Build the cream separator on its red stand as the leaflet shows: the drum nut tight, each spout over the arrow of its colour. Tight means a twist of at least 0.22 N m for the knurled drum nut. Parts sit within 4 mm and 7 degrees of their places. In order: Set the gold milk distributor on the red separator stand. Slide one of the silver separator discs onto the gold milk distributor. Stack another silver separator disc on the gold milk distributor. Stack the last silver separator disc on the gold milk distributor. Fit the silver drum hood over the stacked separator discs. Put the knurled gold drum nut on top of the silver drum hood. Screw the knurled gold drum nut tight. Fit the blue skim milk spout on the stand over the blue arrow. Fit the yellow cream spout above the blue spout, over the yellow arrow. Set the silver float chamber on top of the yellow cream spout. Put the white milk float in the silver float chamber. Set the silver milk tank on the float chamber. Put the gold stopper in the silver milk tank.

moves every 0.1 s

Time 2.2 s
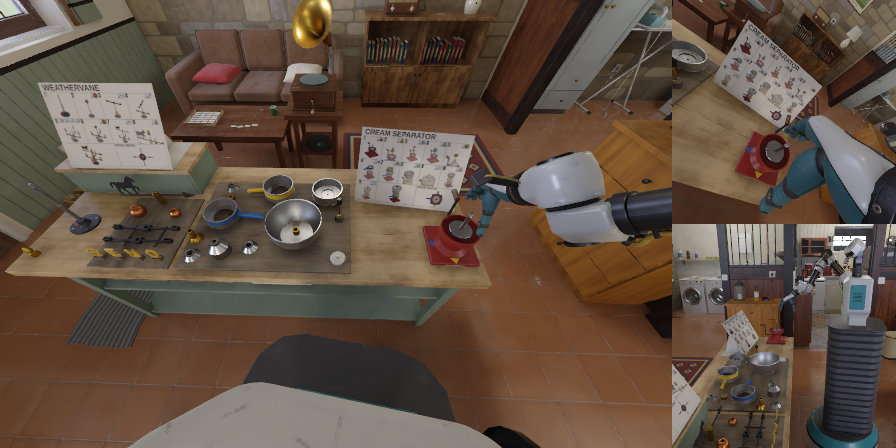C552 R585607343500600500516500599096t515488623i521606624m504606625r487607622l472604602e604505263

R499498499
hold
Ri501500500r500489501l500498501
Ri502500500m501500500r500458494l502476507
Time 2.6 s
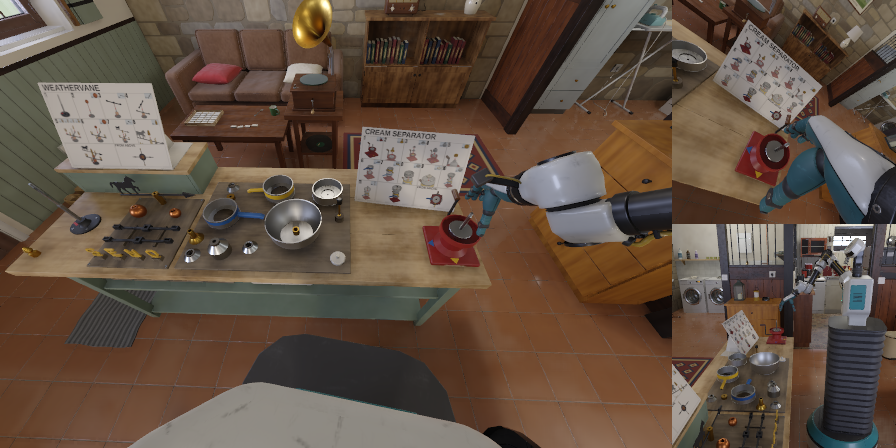C552 R585607343500600500516500599096t515488623i522605624m504606625r487598623l472602604e604505262

R498499500m502500500r502437467l506446496
Rm502500500r503452448l507440467
Ri501500500l504464455
Rl501491467
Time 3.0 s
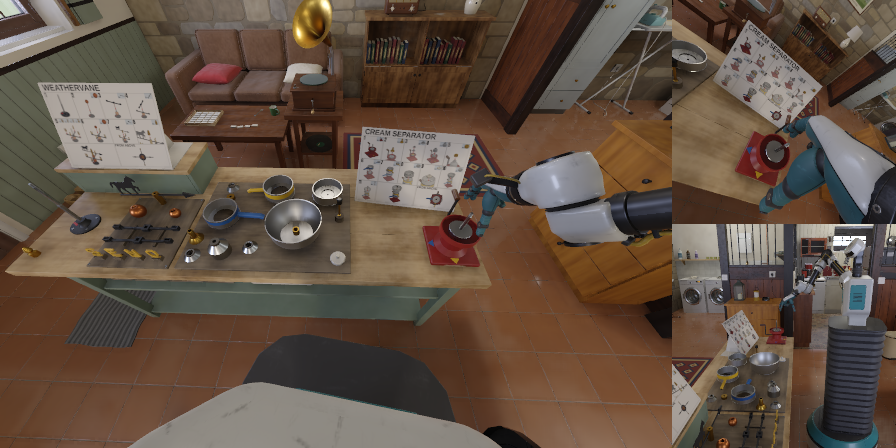C552 R585607343500600500516500599096t515488623i523605624m506606625r490540572l478537569e604505263

R499498499l500501488
Rr500501495l501501495
Rl501501496
R500497500r500500498
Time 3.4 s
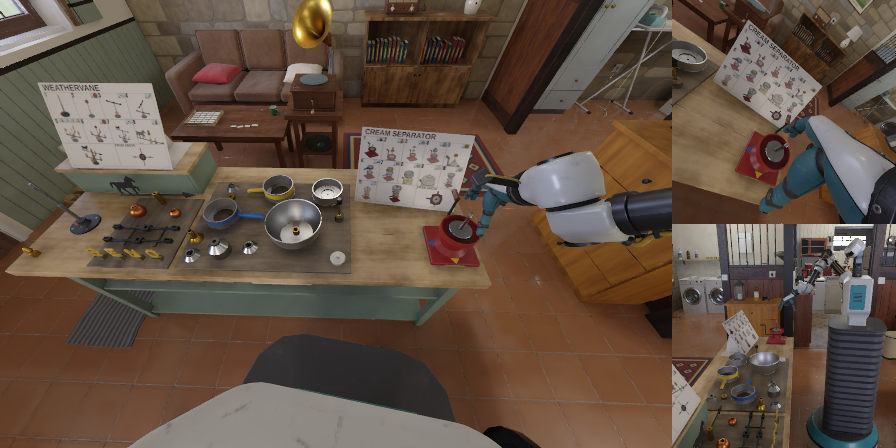C552 R585607343500600500516500599096t515488623i524605624m506606625r490541566l479539560e604505262

R503495501501501499500r500500499l500500499
R507492502502502499500
R510490502503503499500
R514488502504504500500
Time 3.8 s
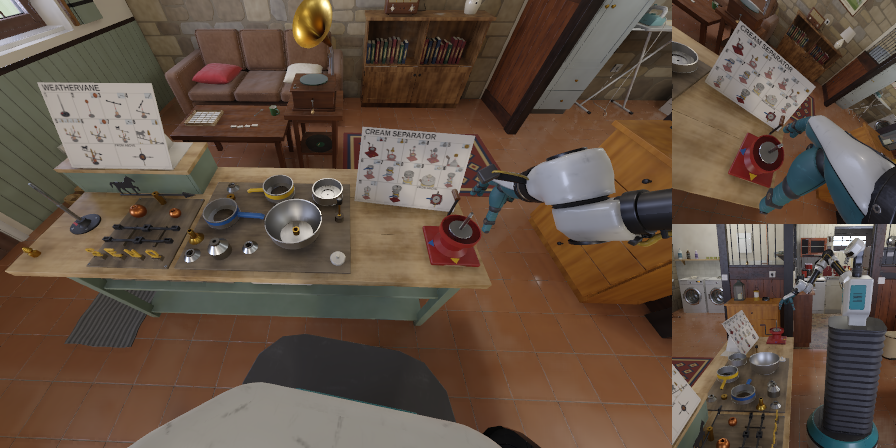C552 R589604344501600503519497598096t515488623i524605624m506606625r490540566l479539559e606505260

R517487502504505499500
R520485503505506499500
R521483502505506499500
R525482501505507499500
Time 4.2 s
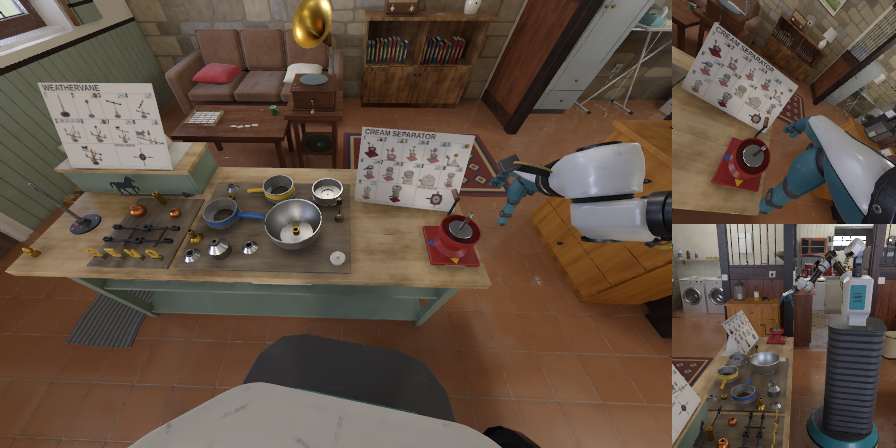C552 R598598346502600510527490596096t515488623i524605624m506606625r490540566l479539559e610507254

R527482499505508499500
R530482498505509500500
R531483496505509500500
R532484494504509500500
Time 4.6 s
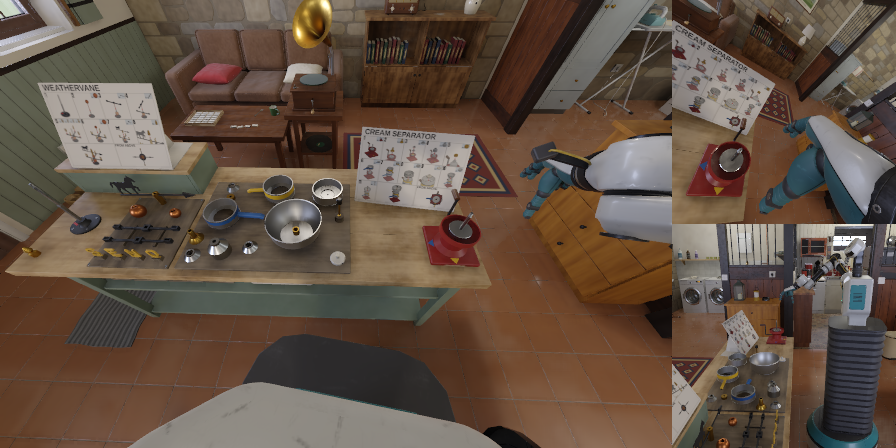C552 R611592345504599516539484591096t515488623i524605624m506606625r490540566l479539559e617513244

R531486491504509501500
R530488489503510502500
R529492487502510503500
R527496486501509504500
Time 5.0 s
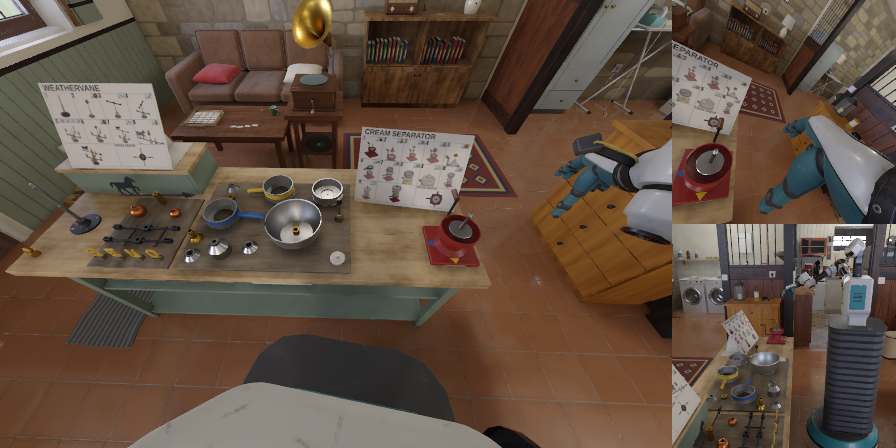C552 R624588341502598520551482584096t515488623i524605624m506606625r490540566l479539559e622523233

R524500486500508506500
R519503486499507507500
R514507486499505508500
R508510488498503509500
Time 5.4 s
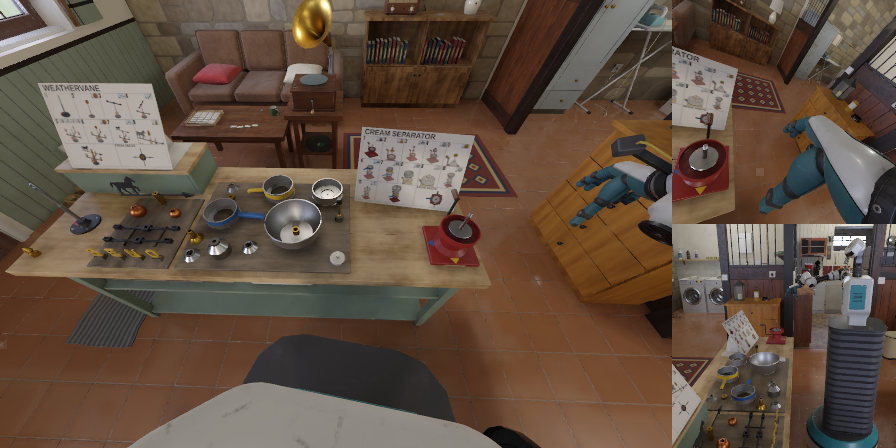C551 R631590335493598519560489579096t515488623i524605624m506606625r490540566l479539559e627539225

R503513490498501510500
R498513493498499510500
R495514498499497509500e498551500
R496512503500497507500e494546506
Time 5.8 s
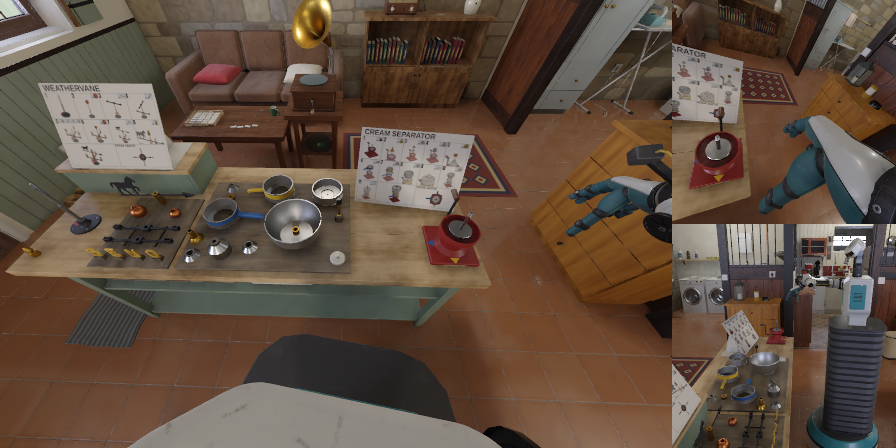C551 R630596333479596517559499581096t515488623i524605624m506606625r490540566l479539559e627560223

R499511507502497504500
R502510511503497501500
R504511513503498498500
R505511515503499497500
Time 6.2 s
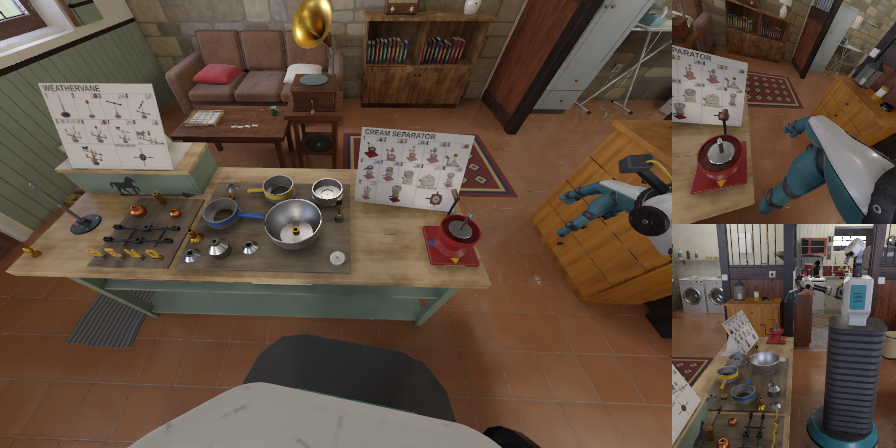C551 R632601337477595520556496583096t515488623i524605624m506606625r490540566l479539559e622580229

R504512517503500496500
R503512519503501495500
R499513519502501495500
R496513520500501495500
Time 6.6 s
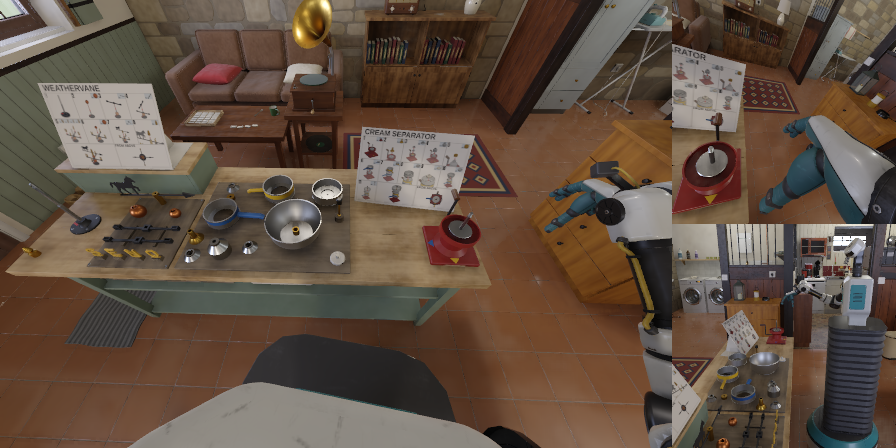C552 R633607345483596523556490582096t515488623i524605624m506606625r490540566l479539559e613597240

R491513521499500495500
R487512521499499495500
R483511522498499496500
R479509522497499497500
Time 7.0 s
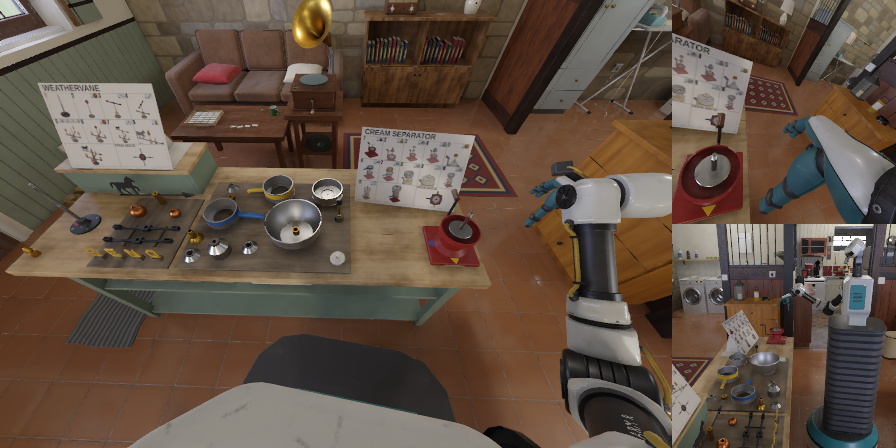C552 R628613354488597520555490583096t515488623i524605624m506606625r490540566l479539559e600607254

R475507522497498497500
R473505521497497496500
R471503520497497497500
R468501520496496497500
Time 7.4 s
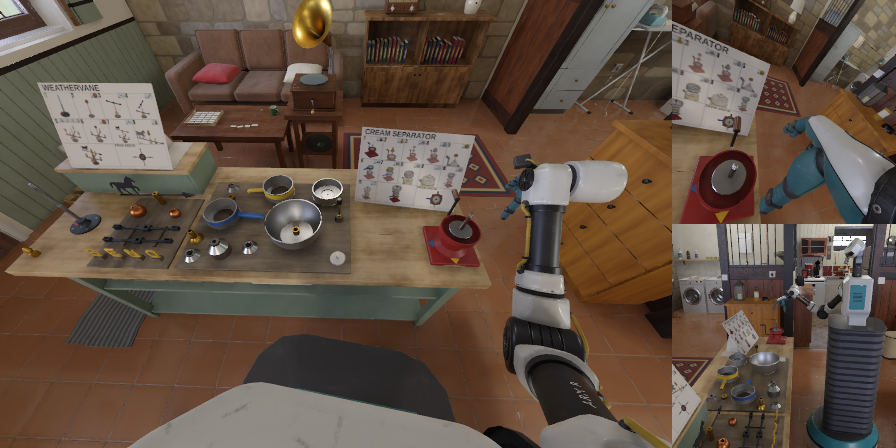C552 R617615362491598515551491586096t515488623i524605624m506606625r490540566l479539559e586611268

R467499518496496497500
R467496517496495497500
R467495516496495498500
R467494515496495498500
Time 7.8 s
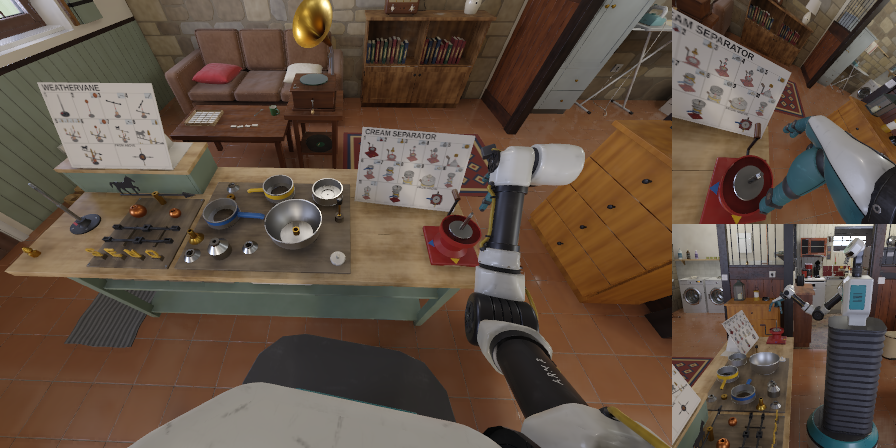C552 R604615369494599509545495589096t515488623i524605624m506606625r490540566l479539559e573611279

R469493513497496497500
R470491511497495497500
R472492509497495498500
R474491508497496498500
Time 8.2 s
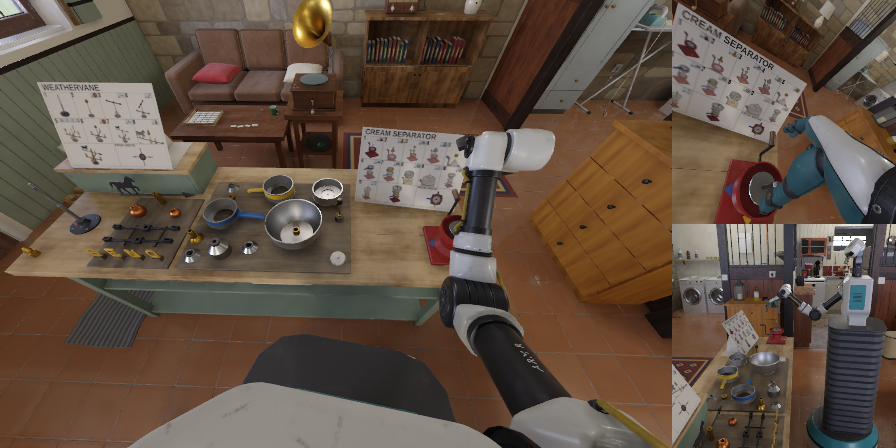C552 R593612373497600504539498592096t515488623i524605624m506606625r490540566l479539559e562608286

R477492506497497498500
R479492505498497498500
R482493504499497498500
R485493503499497499500
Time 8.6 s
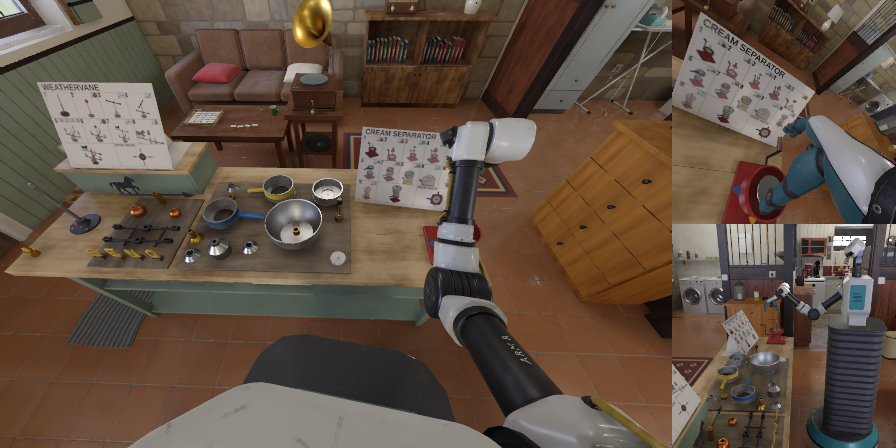C552 R585610376500600501534499594096t515488623i524605624m506606625r490540566l479539559e555606290

R489494502499498499500
R493496501
R496497500
hold
